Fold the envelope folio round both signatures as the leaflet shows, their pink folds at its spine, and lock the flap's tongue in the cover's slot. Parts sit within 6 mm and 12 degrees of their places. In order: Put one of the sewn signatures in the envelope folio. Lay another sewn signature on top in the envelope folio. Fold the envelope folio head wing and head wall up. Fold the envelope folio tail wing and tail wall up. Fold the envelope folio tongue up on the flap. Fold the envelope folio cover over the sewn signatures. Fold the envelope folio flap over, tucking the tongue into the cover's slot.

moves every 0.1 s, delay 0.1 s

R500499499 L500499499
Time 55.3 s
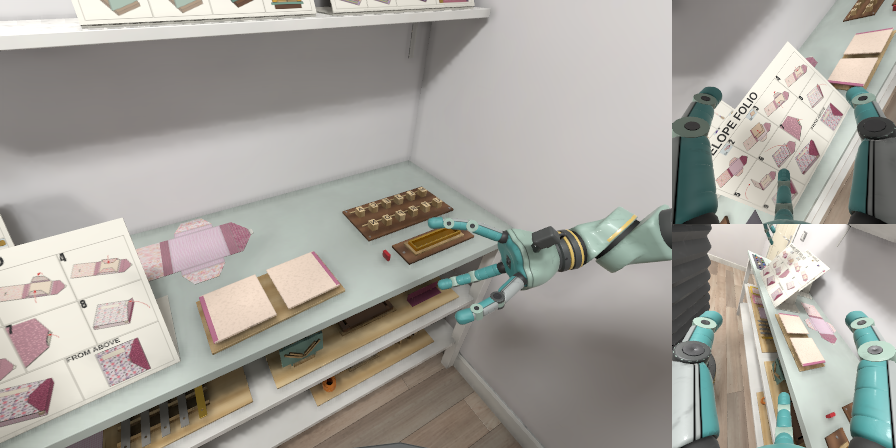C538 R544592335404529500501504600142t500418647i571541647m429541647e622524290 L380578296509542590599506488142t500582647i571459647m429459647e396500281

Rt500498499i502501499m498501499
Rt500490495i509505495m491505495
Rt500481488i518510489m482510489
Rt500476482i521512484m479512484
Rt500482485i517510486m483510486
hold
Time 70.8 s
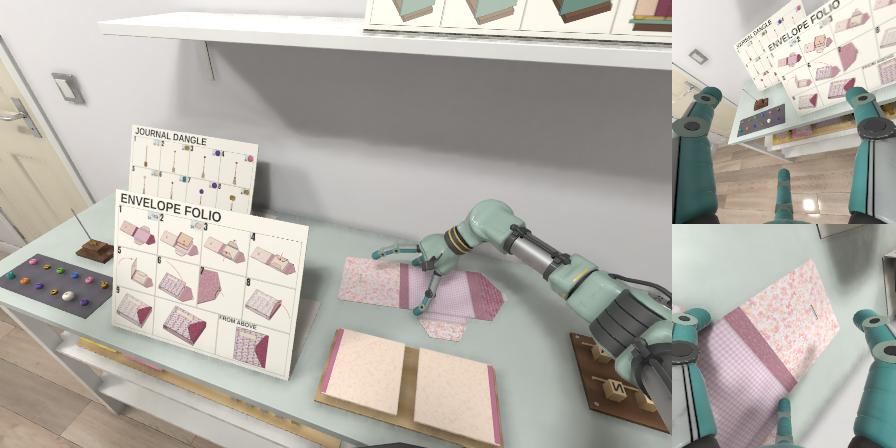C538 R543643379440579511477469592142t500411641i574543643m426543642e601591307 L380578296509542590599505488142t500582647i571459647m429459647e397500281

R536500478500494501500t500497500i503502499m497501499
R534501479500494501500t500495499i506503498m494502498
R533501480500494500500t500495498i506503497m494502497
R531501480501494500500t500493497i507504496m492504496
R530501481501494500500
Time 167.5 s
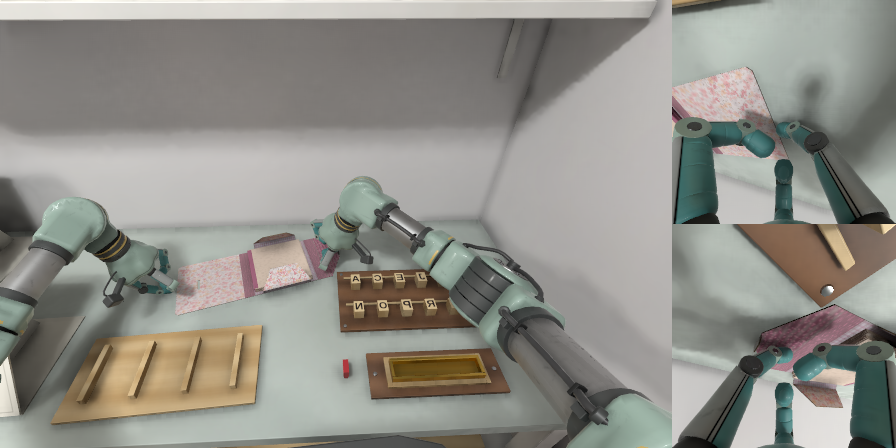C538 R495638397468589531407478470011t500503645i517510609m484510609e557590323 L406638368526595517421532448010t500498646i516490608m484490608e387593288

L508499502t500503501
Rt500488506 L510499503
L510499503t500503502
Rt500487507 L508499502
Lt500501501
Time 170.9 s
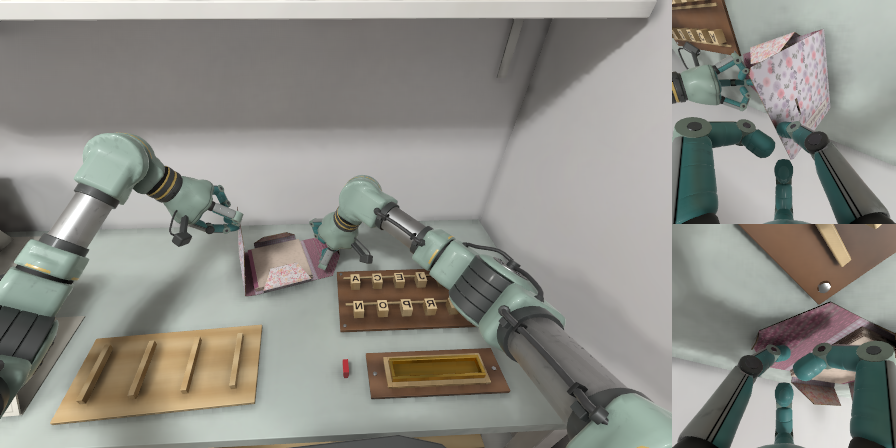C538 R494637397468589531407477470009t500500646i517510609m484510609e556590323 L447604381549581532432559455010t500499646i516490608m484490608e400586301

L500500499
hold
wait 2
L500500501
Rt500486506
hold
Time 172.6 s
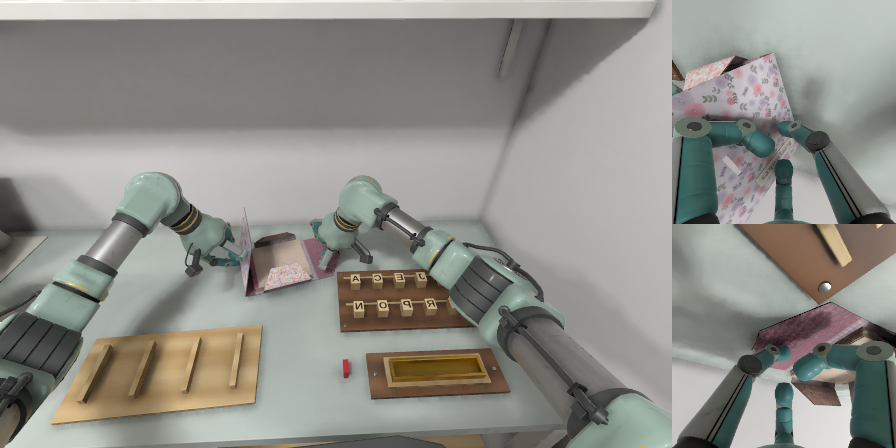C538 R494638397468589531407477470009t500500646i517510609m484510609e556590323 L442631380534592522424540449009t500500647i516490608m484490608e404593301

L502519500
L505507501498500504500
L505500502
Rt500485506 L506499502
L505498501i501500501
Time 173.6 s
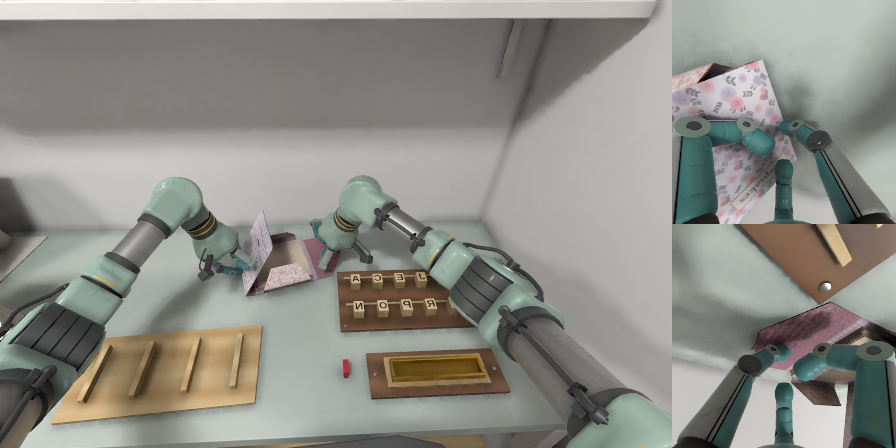C538 R494638397468589531407477470009t500500646i517510609m484510609e556590323 L444636381525595517420530448011t500502648i517491608m484490608e410592304

L507492501t500495498
Rt500487506 L509493502
L511494502t500493496
Rt500488506 L512495503
L513498503t500492495i499500500
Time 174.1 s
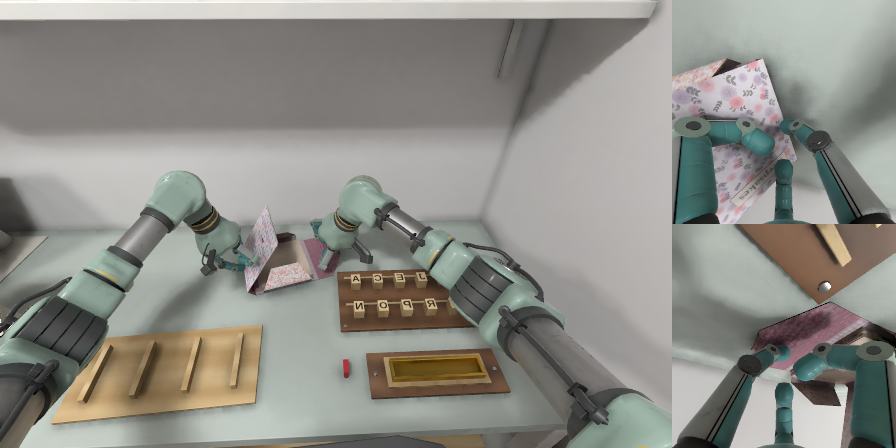C538 R494638397468589532407478470009t500500646i517510609m484510609e557590323 L446634382525595517420530448011t500502648i517491609m484490608e411590305

L511500503
L508500502t500496498
Lt500497499
hold
Lt500498499
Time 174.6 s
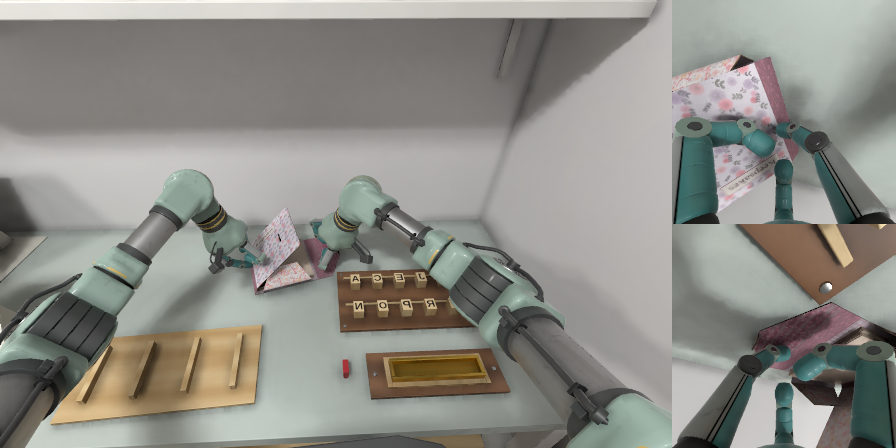C538 R494638397468589531407477470010t500500646i517510609m484510609e556590323 L449634383525595517420530448010t500498646i516491609m484490608e414590306

hold
R501508497499499499500 L499497499502500497500t500499500
R501508498499496499500t500488507 L495494497504500494500
R501508498499493499500 L490490497505500492500t500499500
R500508498499492499500 L487485497506500490500
R500508497500492499500 L489481500507500490500t500502500
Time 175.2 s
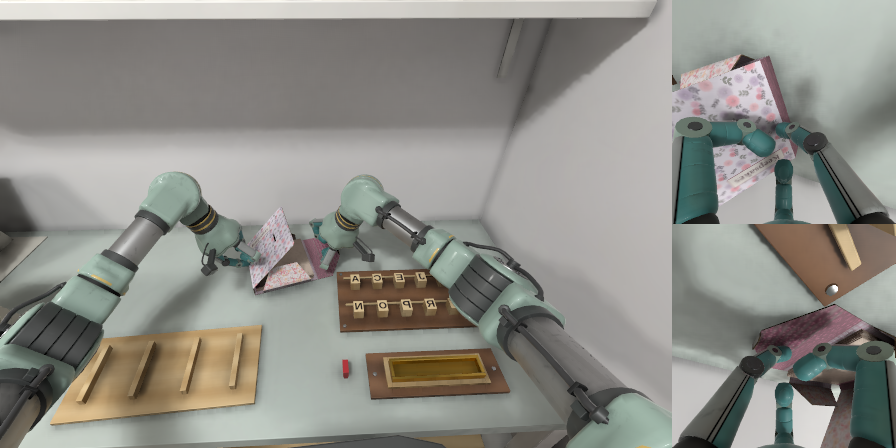C538 R494638397466589529409477464010t500502646i517510609m484510609e556589323 L447631382532592521423539449011t500497646i516491609m484490608e409592304

R500509497500493499500t500486506 L495480503506500491500t500502501
R500509498499494499500 L504482506504501494500t500502501
Rt500486506 L510487509502503496500
R501509497 L514495509502506497500
L514501509502507498500
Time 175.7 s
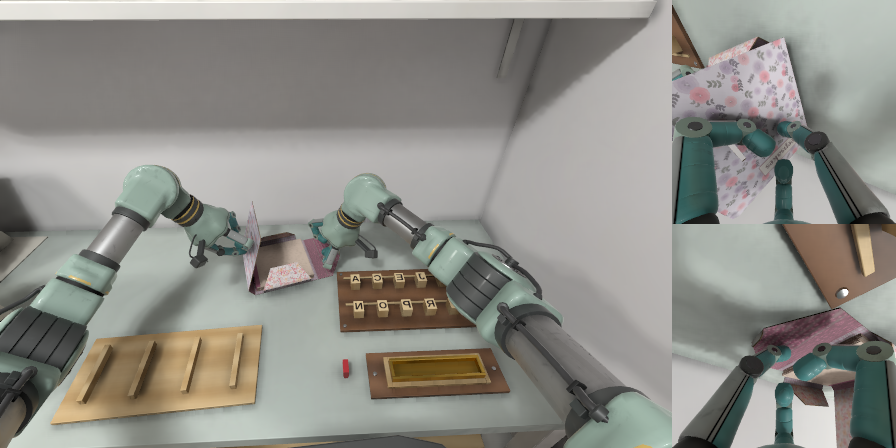C538 R494638397464589526413478457010t500501646i517510609m484510609e555588323 L447624385543586527427551454009t500500647i516491609m484490608e406592302

L514505508501506498500
Rt500486506 L514506507501506498500
L512507504501506498500
L508507502502506498500
L504507501502506498500
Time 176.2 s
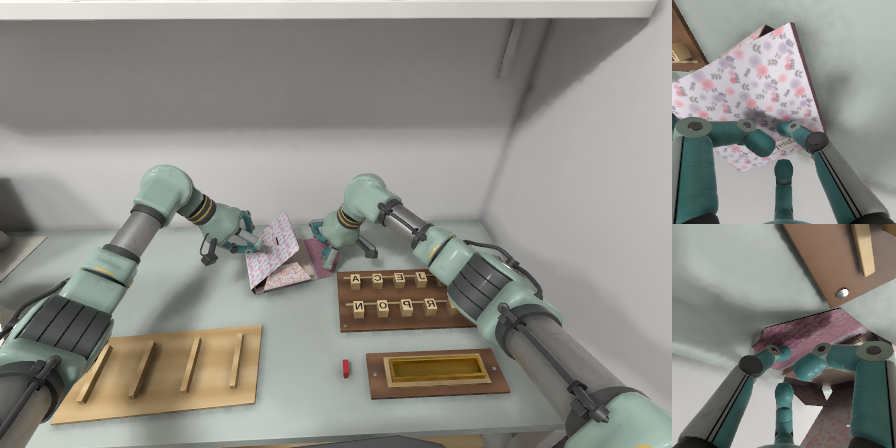C538 R494638397464589527413477457010t500501646i517510609m484510609e555589323 L454626388549584523425555464009t500500647i516491609m484490608e413591306

L503506500501506497500
Rt500486506 L504506501501507498500t500501500
L505506501500507499500
L504507501500506500500t500502501
Rt500487506 L504508501500506500500
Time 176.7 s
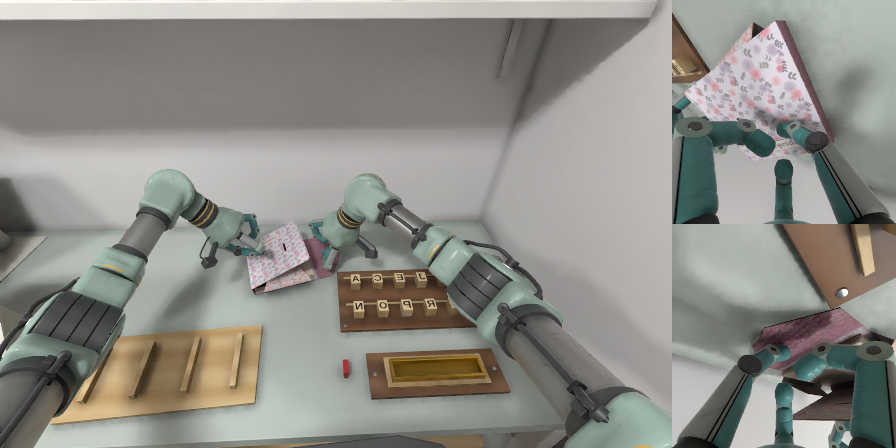C538 R494638397464589527413477457009t500500646i517510609m484510609e556589323 L455630389554582519423558473010t500499646i516491609m484490608e416590307

L504508501500505500500t500503501
L505506501
L504503500t500502501
L502502499
hold
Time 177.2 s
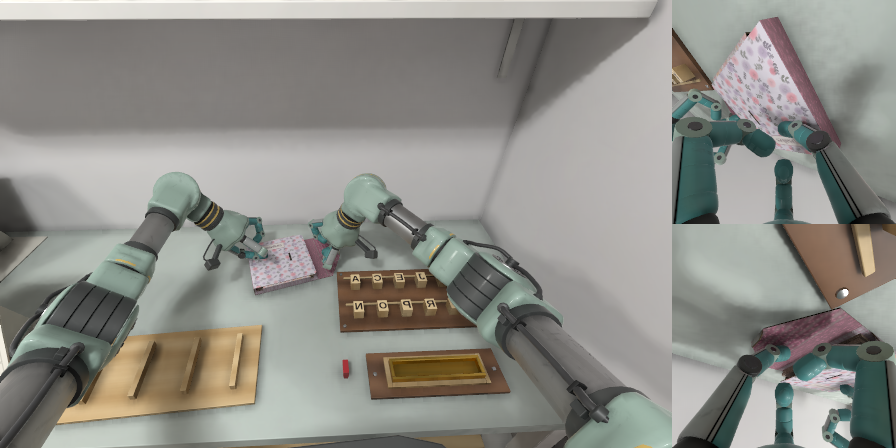C538 R494638397464589527413477457009t500500646i517510609m484510609e555589323 L457633389555582516422558477009t500500646i516491609m484490608e421588310

hold
Rt500488506
hold
Lt500503502
R501507497 L501500499
R501502497499504499500 L501501500
R502496498499508499500
R502492500500509499500t500489506 L500501500t500504502
R503489505500508499500 Lt500505503
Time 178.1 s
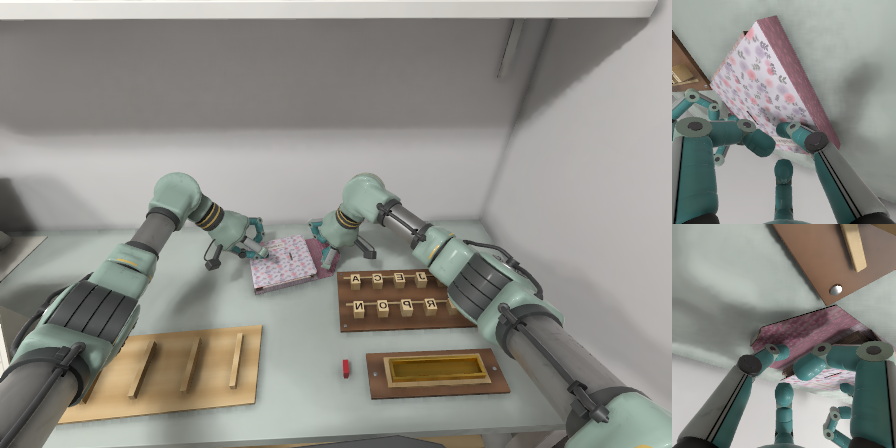C538 R494637396465590528411477461011t500498648i517510609m484510609e556589323 L457633390555582516422558477010t500498646i516491609m484490608e421588310

R504490512500507499500 Lt500506503
R507491519500506500500t500504498
R513495522500504500500t500509496 Lt500507503
R517500520t500510495
R514505513 Lt500507504
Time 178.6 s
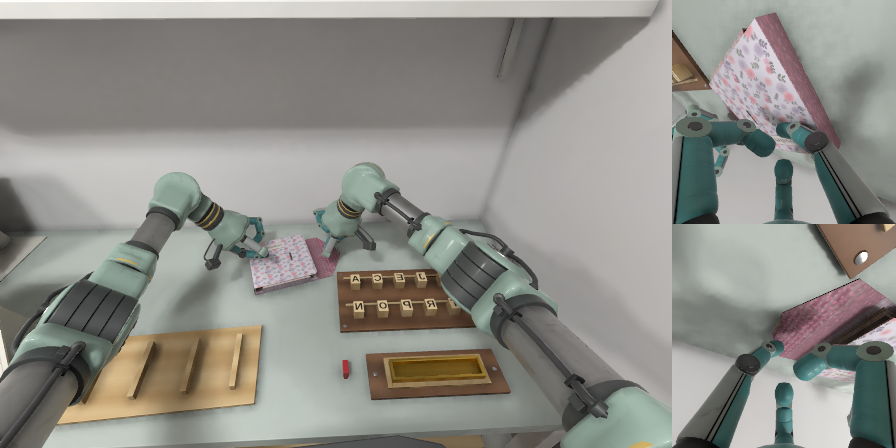C538 R497634403469590531407478471014t500493650i517510609m484510609e552584324 L457633390555582516422558477010t500498646i516491609m484490608e421588309

R509509506 Lt500507504
R503510501
R500508498 Lt500508504
R497504494
R495502491
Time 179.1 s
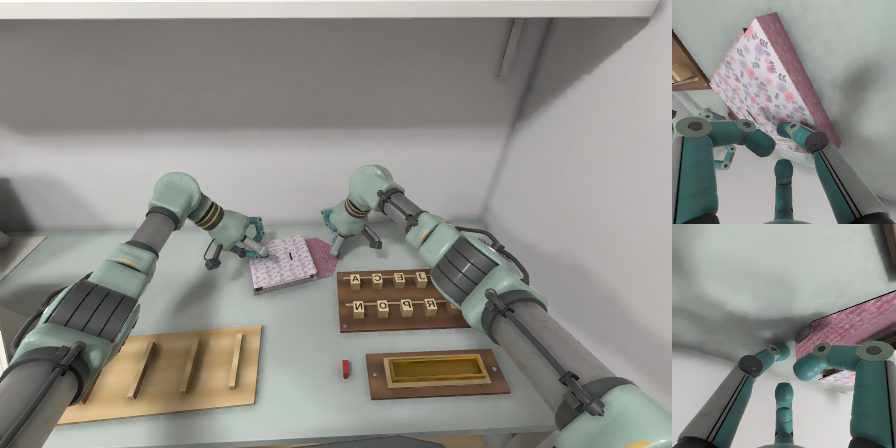C538 R501638407469590531407478471009t500500647i517510609m484510609e549582325 L457633390556582516422558477010t500499646i516491609m484490608e421588309

R495501489
R495501490 Lt500508504
hold
R497501494 Lt500509504
hold
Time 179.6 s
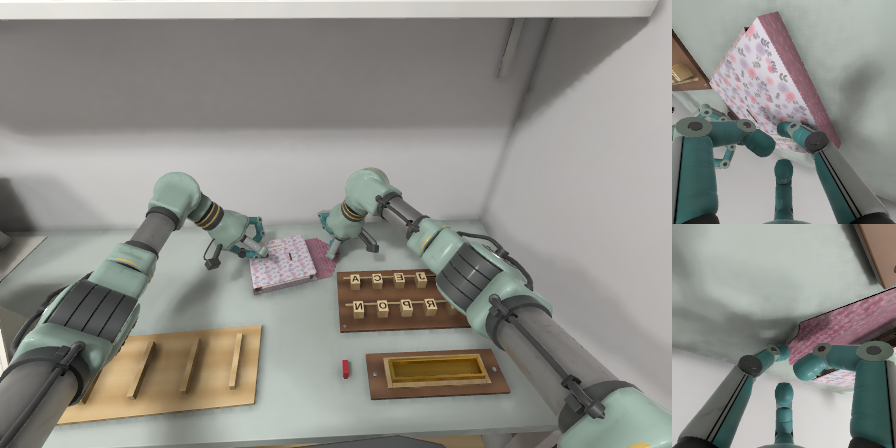C538 R499638405469590532407478471010t500499647i517510609m484510609e551585324 L457633390555582516422558477010t500499646i516491609m484490608e421588309

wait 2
R498502496t500502499
Lt500508504
R498500495
R498498495t500502499
R498496496
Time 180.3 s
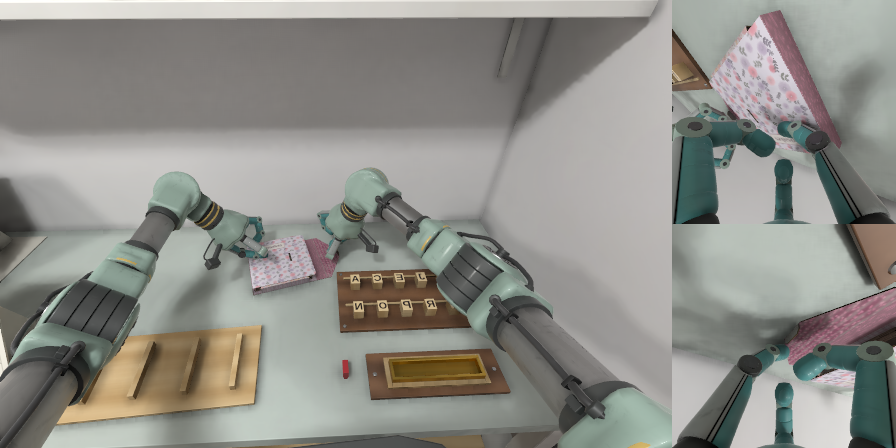C538 R498637404470590532407479471010t500499647i517510609m484510609e551585324 L457633390555582516422558477009t500500646i516491609m484490608e421588309

R498495497t500503498
Rt500504498
R499496498
R499495498t500505497
R499494498t500505497
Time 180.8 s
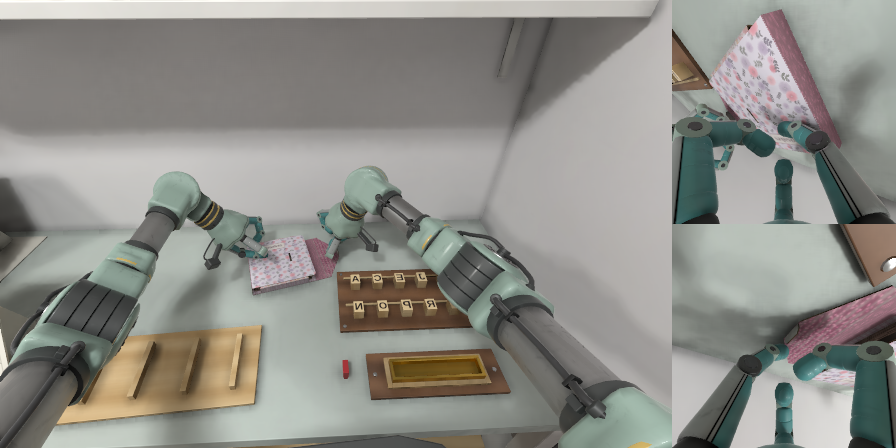C538 R498636404470590531407478471010t500498648i517510609m484510609e551585324 L457633390555582516422558477009t500500647i516491609m484490608e421588309

R499495498
Rt500505498
Rt500505498
hold
hold
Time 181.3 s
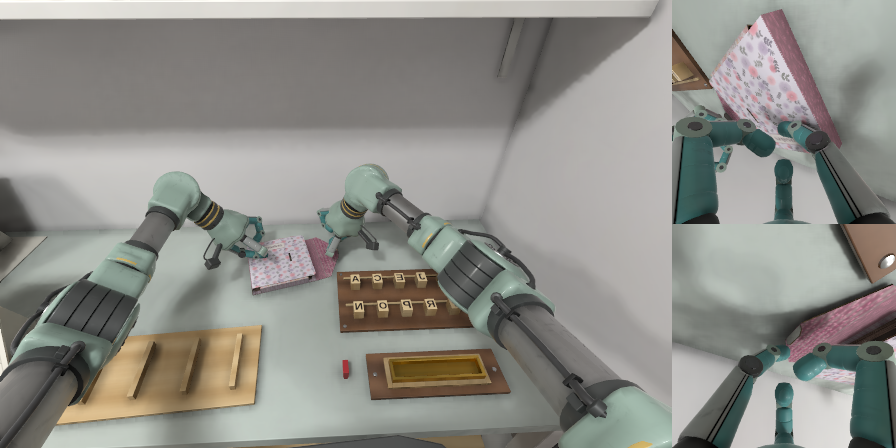C538 R498636404470590531407478471009t500500647i517510609m484510609e551584324 L457633390555582516422558477009t500500647i516491609m484490608e421588309

R498494496500501500500t500504497
R497490495
R495487495
R494486495 Lt500508505
R492485495
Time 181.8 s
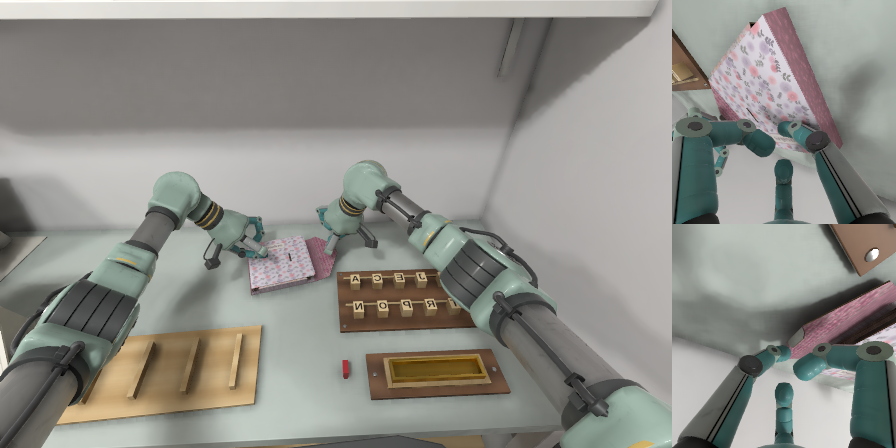C538 R498633404470590532406479472010t500501646i517510609m484510609e552584324 L457633390555582516422558477009t500500647i516491609m484490608e421588309

R490485495
R487484494500500501500 Lt500509504
R485485493t500503499
R482486492 Lt500510504
R480488492
